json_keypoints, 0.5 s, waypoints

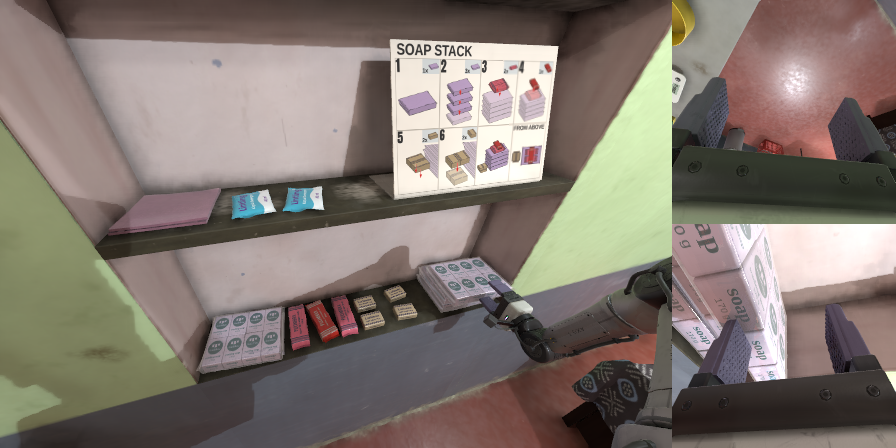R 246 -756 136, 87 -50 0, 0 0 100, 70. L 485 388 409, 0 0 -100, 0 -100 0, 94. Head -42 33. Camera 226 -60 715, 62 -57 -54, -67 -74 0
{"right": {"points": [142.3, -696.8, 136.3, 246.2, -756.3, 90.9, 246.6, -756.5, 180.6]}, "left": {"points": [485.4, 387.8, 528.8, 485.4, 330.8, 408.8, 485.3, 444.8, 408.8]}, "head": [-0.740, 0.576]}

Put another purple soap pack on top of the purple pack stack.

{"right": {"points": [175.1, -714.4, 137.2, 279.1, -773.9, 91.8, 279.4, -774.1, 181.7]}, "left": {"points": [485.6, 387.5, 529.0, 485.7, 330.5, 409.0, 485.6, 444.5, 409.0]}}
